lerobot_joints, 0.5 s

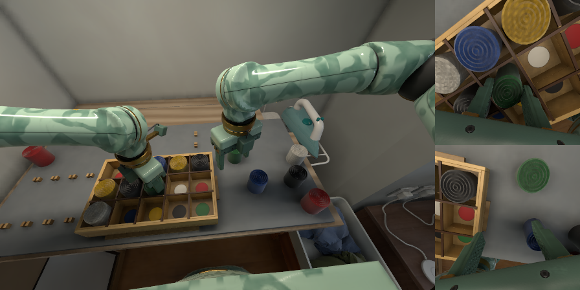R joints 105 27 -100 115 125 -98 92, 385 -73 132, 0 0 -100, 42 -91 0, 72. L joints 99 42 -104 127 113 -96 69, 360 153 80, 0 1 -100, -71 -71 -1, 41. Torso joints 369. Base. Camera 132 -7 492, 64 -6 -76, -9 -100 0
{"right_j1.pos": 104.8, "right_j2.pos": 26.7, "right_j3.pos": -99.9, "right_j4.pos": 115.3, "right_j5.pos": 125.2, "right_j6.pos": -97.9, "right_j7.pos": 92.3, "right_grip.pos": 65, "left_j1.pos": 98.6, "left_j2.pos": 42.0, "left_j3.pos": -103.9, "left_j4.pos": 126.7, "left_j5.pos": 113.4, "left_j6.pos": -95.5, "left_j7.pos": 68.8, "left_grip.pos": 37, "t1.pos": 368.9, "forward.pos": 0.0, "left.pos": 0.0, "turn_left.pos": 0.0}

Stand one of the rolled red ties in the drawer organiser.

{"right_j1.pos": 104.8, "right_j2.pos": 26.7, "right_j3.pos": -99.9, "right_j4.pos": 115.3, "right_j5.pos": 125.2, "right_j6.pos": -97.9, "right_j7.pos": 92.3, "right_grip.pos": 65, "left_j1.pos": 100.3, "left_j2.pos": 42.0, "left_j3.pos": -103.6, "left_j4.pos": 126.6, "left_j5.pos": 116.1, "left_j6.pos": -96.2, "left_j7.pos": 68.6, "left_grip.pos": 57, "t1.pos": 368.9, "forward.pos": 0.0, "left.pos": 0.1, "turn_left.pos": 0.0}
